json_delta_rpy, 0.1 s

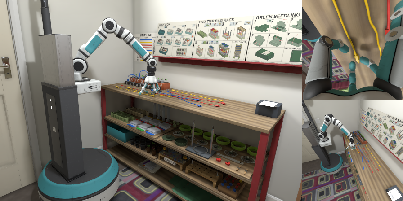R 513 -273 804, 0 4 -100, 29 -96 -4, 40, tips 0 -28 133, 113 -37 129, 16 23 132, -17 22 133, -113 -36 129. Base. Camera -622 -1312 1173, 71 65 -27, 68 -74 2

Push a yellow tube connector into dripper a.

{"arm": {"position": {"x": -0.3, "y": 0.0, "z": -5.8}}}
